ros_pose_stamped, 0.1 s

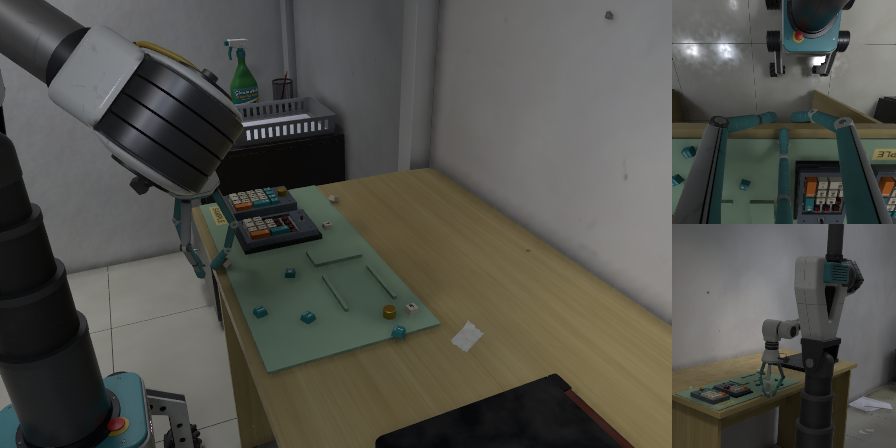R 305 -110 14, 0 0 -100, 50 87 0, 22, tips 0 -19 200, 16 9 200, -13 7 198. Base. Camera 222 -960 528, 32 82 -47, 93 -37 -2
pose: {position: {x: 0.3052, y: -0.1099, z: 0.0142}, orientation: {x: 0.258, y: 0.966, z: 0.000, w: 0.000}}
gripper: {position: 0.0222}
thumb: {thumb_x: 0.0000, thumb_y: -0.0192, thumb_z: 0.1996}
index: {index_x: 0.0161, index_y: 0.0093, index_z: 0.1998}
middle: {middle_x: -0.0126, middle_y: 0.0073, middle_z: 0.1981}
base: {forward: 0.0000, left: 0.0000, turn_left: 0.000}

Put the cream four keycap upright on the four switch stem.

pose: {position: {x: 0.3039, y: -0.1104, z: 0.0232}, orientation: {x: 0.258, y: 0.966, z: 0.000, w: 0.000}}
gripper: {position: 0.0269}
thumb: {thumb_x: 0.0000, thumb_y: -0.0185, thumb_z: 0.1994}
index: {index_x: 0.0162, index_y: 0.0090, index_z: 0.1993}
middle: {middle_x: -0.0186, middle_y: 0.0113, middle_z: 0.2001}
base: {forward: 0.0002, left: 0.0000, turn_left: 0.000}
